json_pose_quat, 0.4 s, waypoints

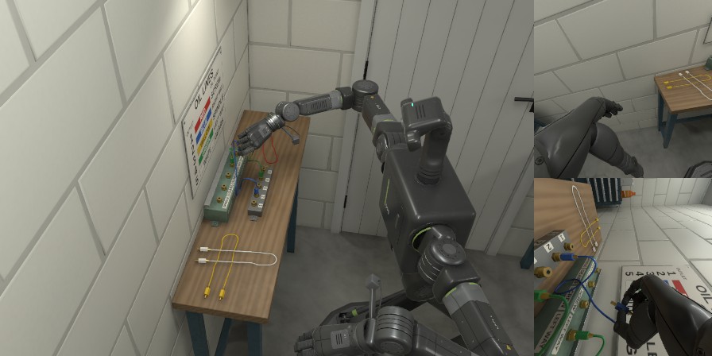R 516 -383 165, 80 -9 -59, 30 92 26, 1, tips 19 35 106, 19 58 108, 7 46 62, -10 44 55, -22 42 50. L 346 401 257, 0 -34 -94, -100 0 0, 96, tips 15 12 123, 21 -106 124, 4 -106 125, -13 -107 122, -28 -104 102. Base. Camera 522 955 1296, -6 -73 -69, -100 8 0
{"right": {"position": [0.516, -0.383, 0.165], "rotation": [0.447, 0.197, 0.871, 0.051], "gripper": 0.001, "thumb": [0.019, 0.035, 0.106], "index": [0.019, 0.058, 0.108], "middle": [0.007, 0.046, 0.062], "ring": [-0.010, 0.044, 0.055], "little": [-0.022, 0.042, 0.050]}, "left": {"position": [0.346, 0.401, 0.257], "rotation": [0.124, 0.695, -0.697, 0.124], "gripper": 0.096, "thumb": [0.015, 0.012, 0.123], "index": [0.021, -0.106, 0.124], "middle": [0.004, -0.106, 0.125], "ring": [-0.013, -0.107, 0.122], "little": [-0.028, -0.104, 0.102]}, "base": [0.000, 0.000, 0.000]}

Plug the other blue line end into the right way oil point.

{"right": {"position": [0.515, -0.438, 0.162], "rotation": [0.511, 0.096, 0.854, 0.032], "gripper": 0.000, "thumb": [0.019, 0.043, 0.102], "index": [0.019, 0.051, 0.104], "middle": [0.007, 0.045, 0.062], "little": [-0.021, 0.042, 0.051]}, "left": {"rotation": [0.121, 0.695, -0.698, 0.125]}}
